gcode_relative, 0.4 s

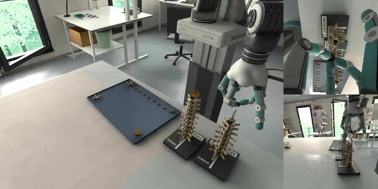R 488 518 266, 0 0 -100, 77 -64 0, 13, tips 0 -14 132, 89 -29 145, 8 12 132, -9 12 132, -90 -29 145. Base. Camera 974 721 626, -45 -68 -59, -83 56 -2

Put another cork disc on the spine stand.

G91 G1 X-0.9 Y1.1 Z-12.3 A0.0 B0.0 C-1.3 S0.0
